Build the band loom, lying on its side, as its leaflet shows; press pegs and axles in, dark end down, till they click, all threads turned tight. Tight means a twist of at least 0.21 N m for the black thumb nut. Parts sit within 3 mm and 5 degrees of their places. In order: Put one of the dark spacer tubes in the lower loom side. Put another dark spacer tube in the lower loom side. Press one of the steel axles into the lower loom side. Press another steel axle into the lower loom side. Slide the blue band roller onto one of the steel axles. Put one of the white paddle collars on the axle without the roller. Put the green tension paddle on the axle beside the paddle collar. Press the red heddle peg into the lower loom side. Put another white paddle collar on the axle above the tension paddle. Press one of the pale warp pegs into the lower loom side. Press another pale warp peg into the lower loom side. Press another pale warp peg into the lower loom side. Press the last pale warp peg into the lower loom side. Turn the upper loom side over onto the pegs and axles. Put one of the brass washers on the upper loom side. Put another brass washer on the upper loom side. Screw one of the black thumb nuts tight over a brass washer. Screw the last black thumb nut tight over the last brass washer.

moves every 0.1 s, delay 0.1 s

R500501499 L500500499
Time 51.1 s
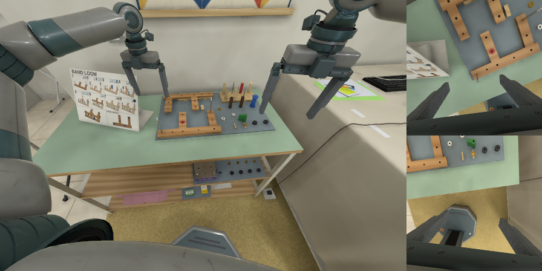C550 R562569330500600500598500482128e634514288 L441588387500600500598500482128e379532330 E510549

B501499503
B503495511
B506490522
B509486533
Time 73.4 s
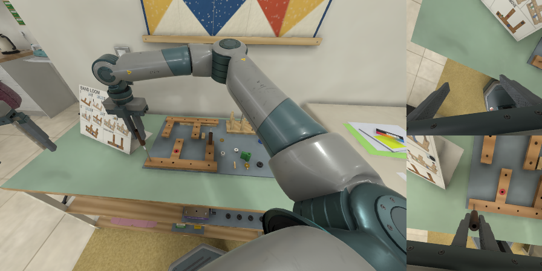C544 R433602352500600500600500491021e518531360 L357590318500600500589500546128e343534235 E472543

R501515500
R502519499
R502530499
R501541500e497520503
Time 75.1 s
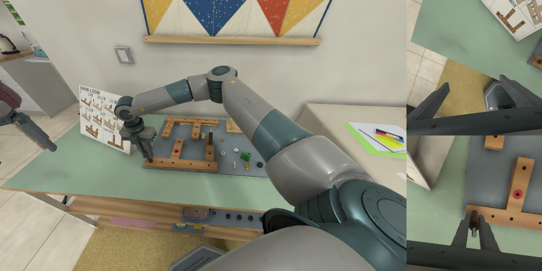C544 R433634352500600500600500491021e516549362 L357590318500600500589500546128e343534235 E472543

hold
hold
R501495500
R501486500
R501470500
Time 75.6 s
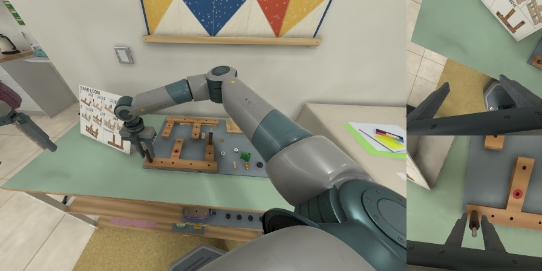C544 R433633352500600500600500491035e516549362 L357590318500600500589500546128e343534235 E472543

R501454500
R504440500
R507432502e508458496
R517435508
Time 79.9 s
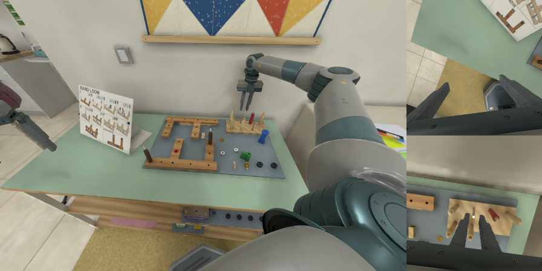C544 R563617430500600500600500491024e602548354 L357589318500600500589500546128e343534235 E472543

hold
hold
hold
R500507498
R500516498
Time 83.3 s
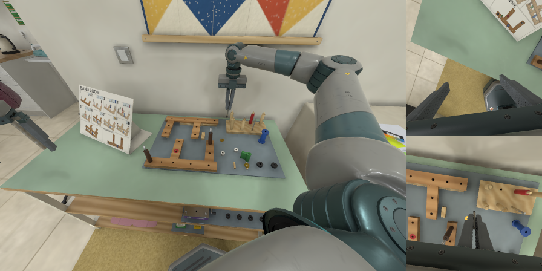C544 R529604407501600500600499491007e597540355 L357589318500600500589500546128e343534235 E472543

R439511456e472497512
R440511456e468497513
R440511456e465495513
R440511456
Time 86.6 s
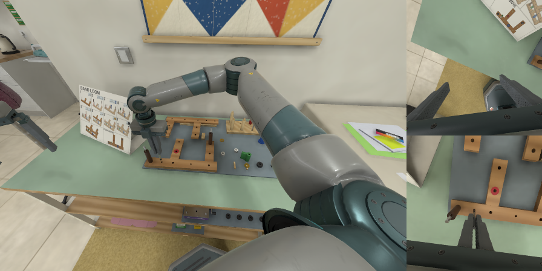C544 R447625351500600500600500491007e530544365 L357590318500600500589500546128e343534235 E472543

R501514499
R501513500
R501513500
R501514499
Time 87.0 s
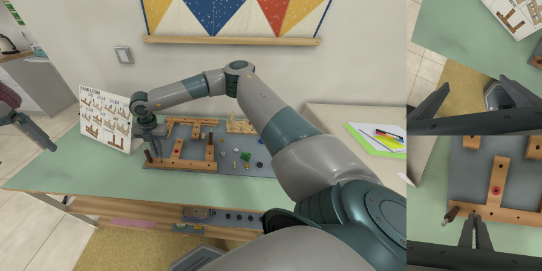C544 R447630351500600500600500491007e530547365 L357590318500600500589500546128e343534235 E472543

R501516499
R501515499
R501514499
R502512499
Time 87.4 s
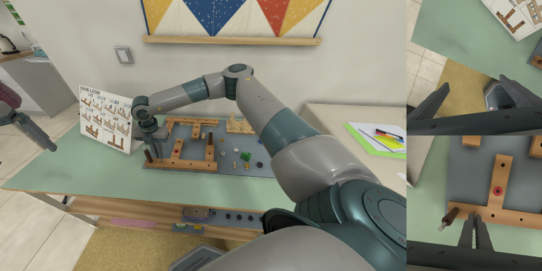C544 R447633351500600500600500491007e529549365 L357590318500600500589500546128e343534235 E472543

R502511499
R502506499
R502501499
R502499499
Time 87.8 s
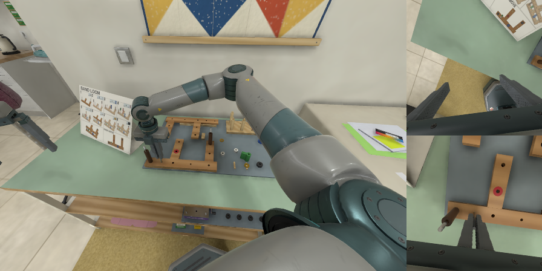C544 R447633351500600500600500491007e529549366 L357590318500600500589500546128e343534235 E472543

hold
hold
hold
R502499499500500500514
hold
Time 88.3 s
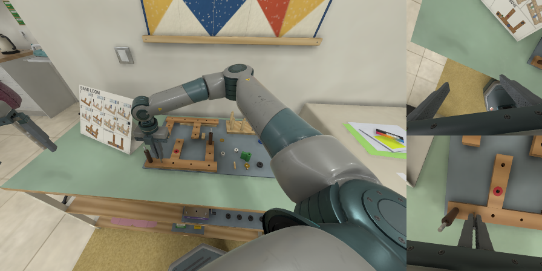C544 R448633350500600500600500491007e530549365 L357590318500600500589500546128e343534235 E472543

hold
hold
R500496500
R500487500
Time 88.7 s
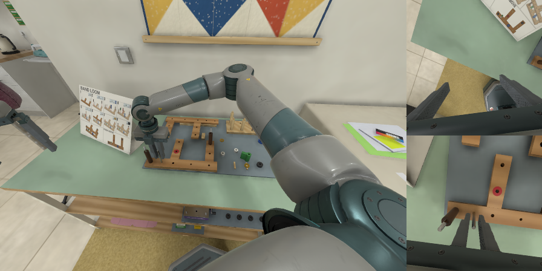C544 R448633350500600500600500491021e530549365 L357590318500600500589500546128e343534235 E472543

R501472500
R502455500
R507443502e510464497
R516437506
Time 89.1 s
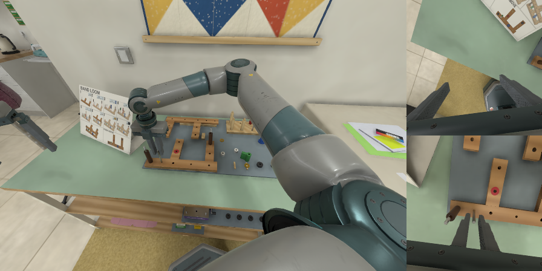C544 R448623351500600500600500491021e530545365 L357590318500600500589500546128e343534235 E472543

R530444512
R545458520
R557475526500500500503
R564489529
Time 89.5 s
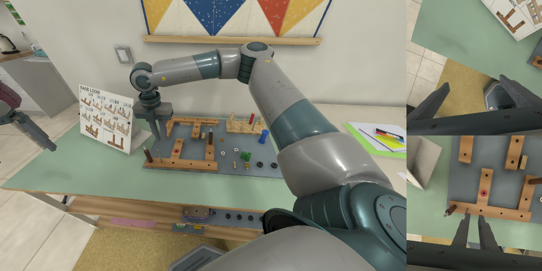C544 R457606355500600500600500491021e539534365 L357589318500600500589500546128e343534235 E472543

R567498530e566503500
R568502530e565505497
R569504531e565504493
R569504531
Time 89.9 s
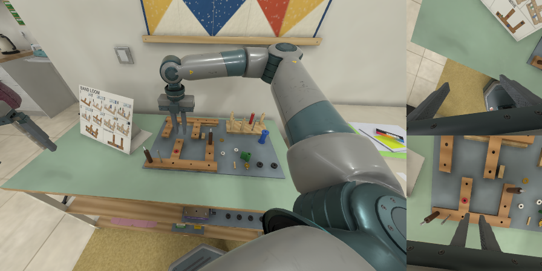C544 R477605364499600500600501491024e560535365 L357590318500600500589500546128e343534235 E472543

R569504531
R568504530
R568504531
R568505531
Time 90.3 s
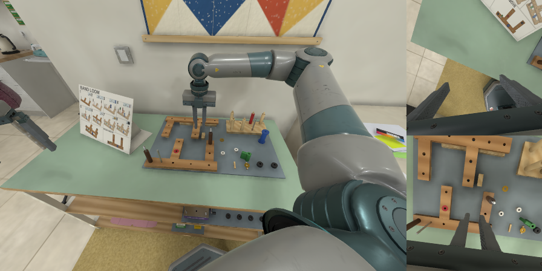C544 R498606374499600500600501491024e580537361 L357589318500600500589500546128e343534235 E472543

R568505531e552510480
R568505530e548508479
R568504530e545507478
R568504531e541508478
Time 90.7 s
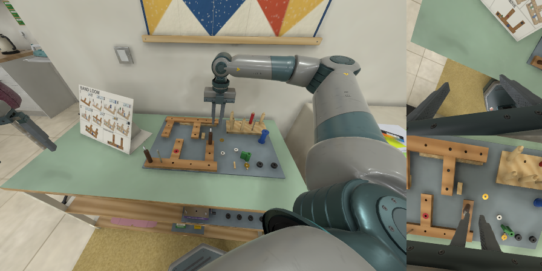C544 R519607384499600500600501491024e597541355 L357589318500600500589500546128e343534235 E472543

R568504531
R568504531
R568504530
R568504530
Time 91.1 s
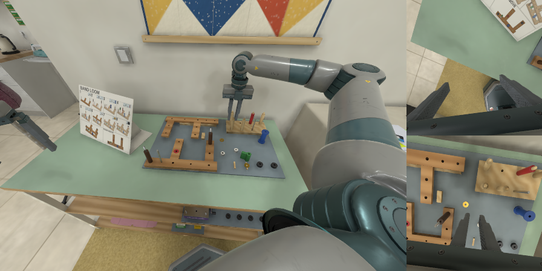C544 R540608394499600500600501491024e610544348 L357589318500600500589500546128e343534235 E472543

R568504530
R568504531e520503484
R566505530e516503487
R563506528
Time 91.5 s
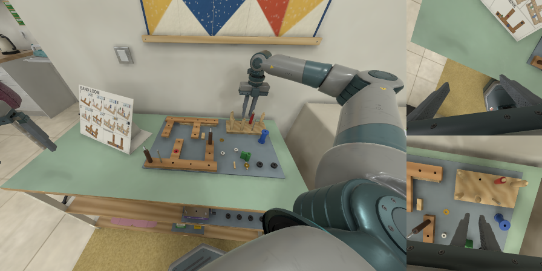C544 R561609403499600499600501491024e619547342 L357589318500600500589500546128e343534235 E472543

R551511523
R534518515
R518521508
R507519502
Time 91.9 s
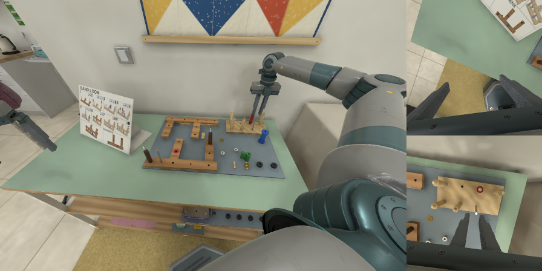C544 R577614411499600499600501491024e622549339 L357589318500600500589500546128e343534235 E472543

R502513500
hold
hold
hold
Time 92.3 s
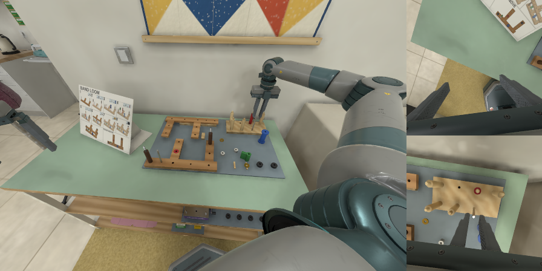C544 R578617411500600500600500491024e622550339 L357589318500600500589500546128e343534235 E472543

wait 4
R499500499
hold
hold
R499507498
R500516498
R500529498
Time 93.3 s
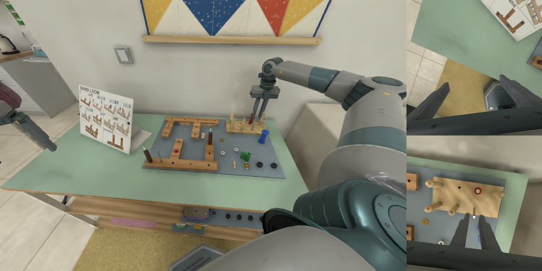C544 R577618411500600500600500491024e622550339 L357589318500600500589500546128e343534235 E472543

R500537499
R500537499
R500532499
R500521499
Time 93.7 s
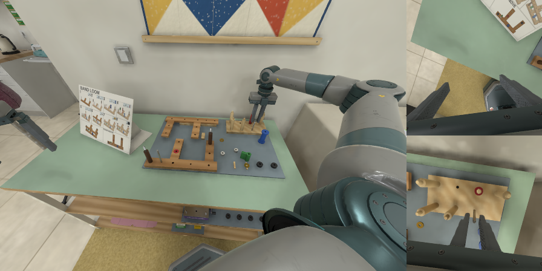C544 R577629411500600500600500491024e622553339 L357589318500600500589500546128e343534235 E472543

R500513499
hold
hold
hold
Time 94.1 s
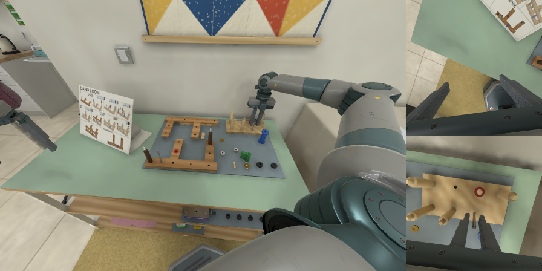C544 R577633411500600500600500491024e622554339 L357589318500600500589500546128e343534235 E472543

R500500499500500500476
hold
hold
hold
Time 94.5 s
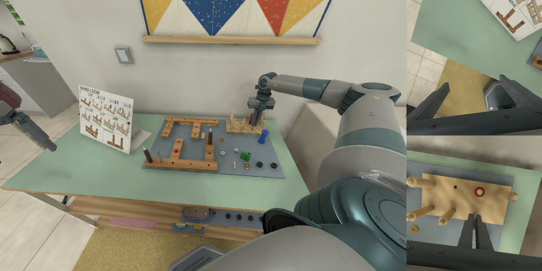C544 R577633411500600500600500491007e622554339 L357589318500600500589500546128e343534235 E472543

R500499499
R500491499
R498480498
R490468492e501488498
R480461484
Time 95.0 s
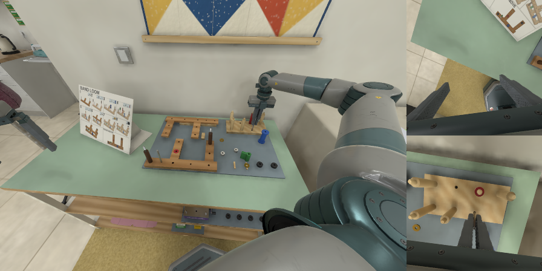C544 R576628410500600500600500491007e622553339 L357589318500600500589500546128e343534235 E472543

R464467474
R452479465
R443491459
R439497457
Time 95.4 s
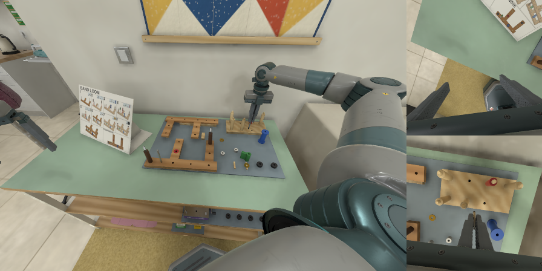C544 R566620403500600500600500491007e622550339 L357589318500600500589500546128e343534235 E472543

R438499456
R438499456e480493516
R438499456e475492519
R438499456e471491521
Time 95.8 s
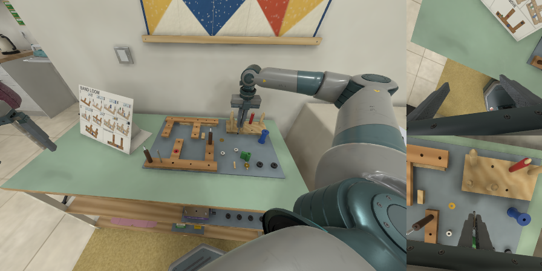C544 R547620390500600500600500491007e618549342 L357589318500600500589500546128e343534235 E472543

R438499455e466492523
R438499455e462491524
R438499455
R438499455
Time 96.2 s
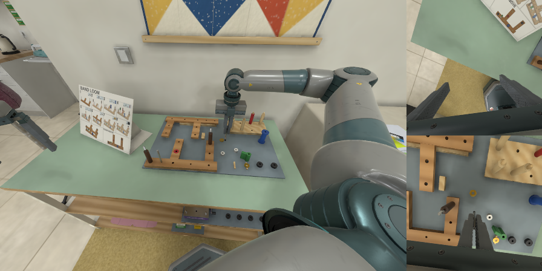C544 R527619377500600500600500491007e609547349 L357589318500600500589500546128e343534235 E472543

R438500455
R438500456
R438499456e442490523
R439499456
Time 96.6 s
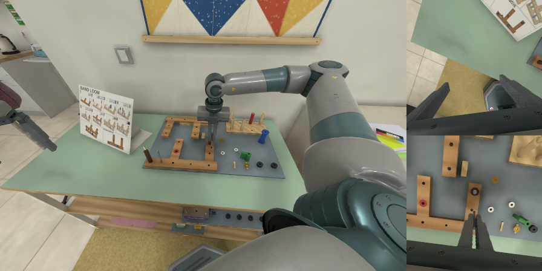C544 R508619364500600500600500491007e594544357 L357589318500600500589500546128e343534235 E472543

R441499457
R445501460
R458508469
R472515479
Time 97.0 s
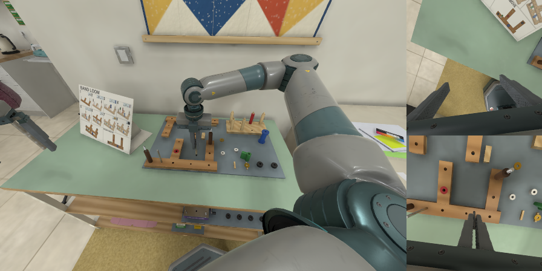C544 R488619350500600500600500491007e570542365 L357589318500600500589500546128e343534235 E472543

R486517489
R495514495
R499509498
hold
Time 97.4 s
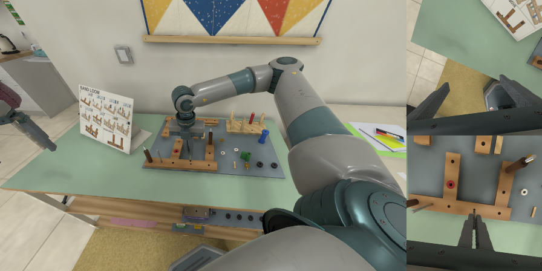C544 R484623347500600500600500491007e566544366 L357589318500600500589500546128e343534235 E472543

hold
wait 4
R502501500
hold
hold
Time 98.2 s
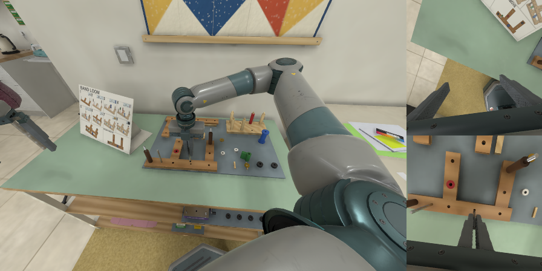C544 R484624347500600500600500491007e566545366 L357589318500600500589500546128e343534235 E472543

hold
hold
R501506499
R501511499e497502500
R501514499
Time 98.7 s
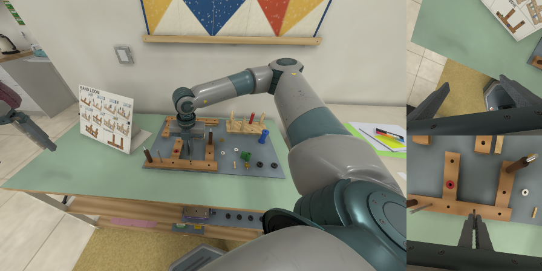C544 R484624347500600500600500491007e566545366 L357589318500600500589500546128e343534235 E472543

R501514499
R501513499
R501513499
R501514499
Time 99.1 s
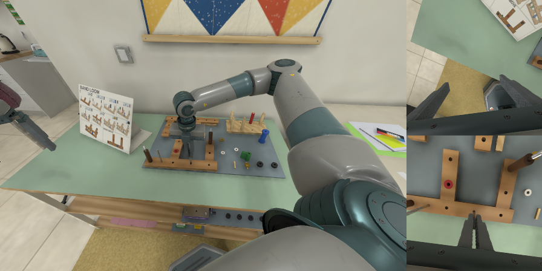C544 R484628347500600500600500491007e566546366 L357589318500600500589500546128e343533235 E472543

R501516499
R501516499
R501514499
R501512499
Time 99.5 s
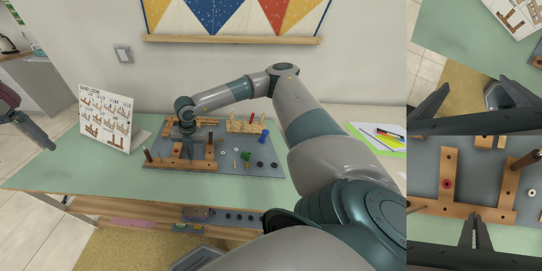C544 R484632347500600500600500491007e566548366 L357589318500600500589500546128e343533235 E472543

hold
R501506499
R501500499
R501497499
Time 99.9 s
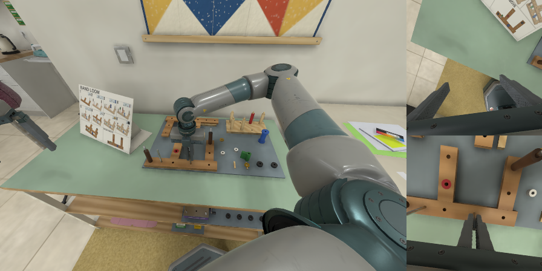C544 R484632348500600500600500491007e565549366 L357589318500600500589500546128e343534235 E472543

hold
hold
hold
R501498499
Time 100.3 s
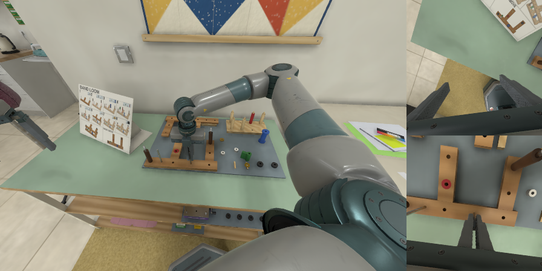C544 R484632347500600500600500491007e566549366 L357589318500600500589500546128e343533235 E472543

hold
R501500499500500500500
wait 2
R500500499
R500500499500500500514
hold
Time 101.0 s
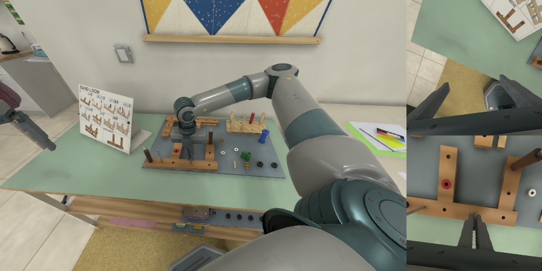C544 R484632347500600500600500491007e565549366 L357589318500600500589500546128e343533235 E472543

hold
hold
hold
R501493500
R501481500
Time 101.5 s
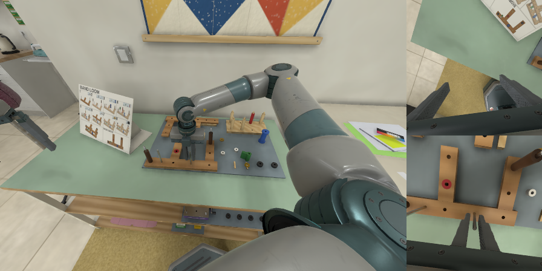C544 R484632347500600500600500491021e565549366 L357589318500600500589500546128e343533235 E472543

R501463500
R502448500
R511440503
R522439508500500500535e529467490
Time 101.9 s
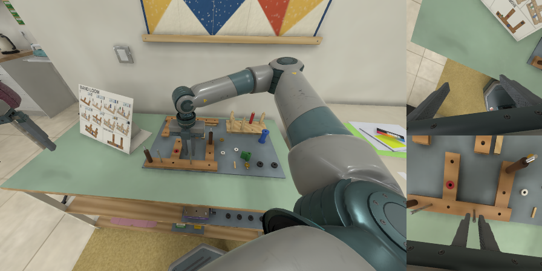C544 R485620348500600500600500491021e566544366 L357589318500600500589500546128e343533235 E472543

R539452515e544475486
R553469521
R563487525
R568499527
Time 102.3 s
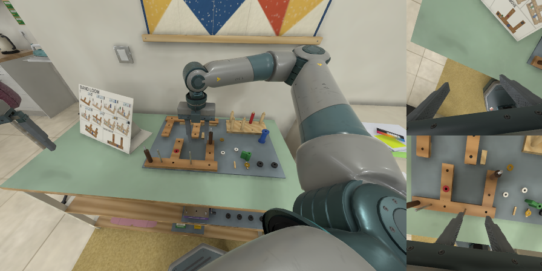C544 R496606352500600500600500491056e578536362 L357589318500600500589500546128e343533235 E472543

R569506528e567514474
R570509528e565516471
R570510528e562515468
R570510528
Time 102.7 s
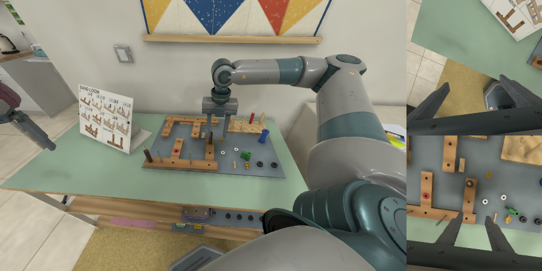C544 R520607362499600500600501491056e604541351 L357589318500600500589500546128e343533235 E472543

R570510528
R570510528
R569510528
R570510528
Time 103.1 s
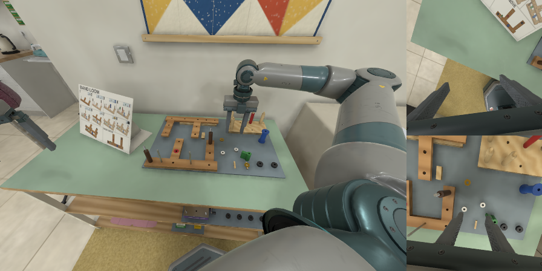C544 R539610370499600499600500491056e617545343 L357589318500600500589500546128e343533235 E472543

R570510528
R570510528
R570510528
R569510528
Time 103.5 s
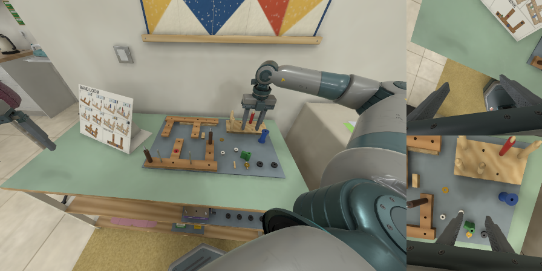C544 R563613380499600499600500491056e631551330 L357589318500600500589500546128e343533235 E472543

R567510527
R563511525
R549516519
R532523512501499499500
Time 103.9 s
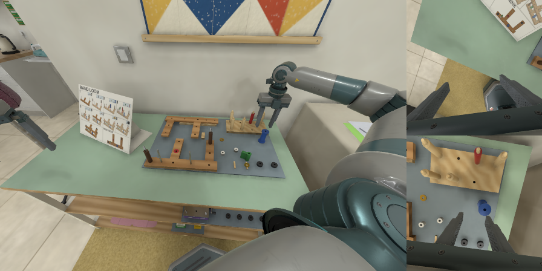C544 R581616388499600499600501491056e636553324 L357589318500600500589500546128e343533235 E472543

R516523505
R506519502
R502512500
hold
